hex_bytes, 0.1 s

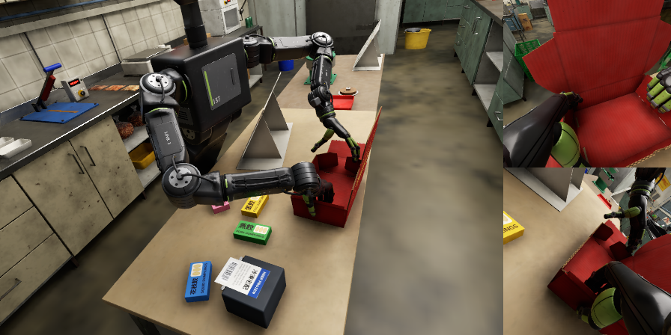R 109 634 670, 7 100 -3, 39 0 92, 19, tips 15 27 124, 21 62 126, 4 60 125, -13 60 122, -28 58 109. L 211 584 869, -32 86 -39, -87 -10 49, 96, tips 15 27 114, 21 -121 115, 4 -121 116, -12 -121 112, -28 -117 92. Base. Camera 1455, -8 56 82, 99 14 0

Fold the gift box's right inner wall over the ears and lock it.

800800800800800800F4E8087ED7FF8028198057FE8108067FF7F27FD800800800800800800800800800000800800800800800800800800800800800800800800800800800800
